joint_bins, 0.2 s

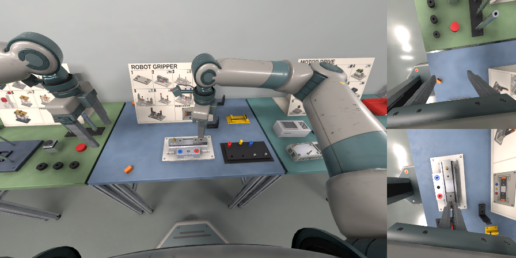R joints 92 25 -82 119 96 -97 20, 480 -56 104, -1 0 -100, 96 -26 -1, 7. L joints 110 62 -94 126 105 -95 -26, 464 316 157, 0 0 -100, 100 0 0, 99. Torso joints 640. Base. Camera 135 -3 514, 67 -4 -74, -6 -100 0

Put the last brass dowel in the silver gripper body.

128 128 128 128 128 128 128 0 128 128 128 128 128 128 128 197 128 128 128 128
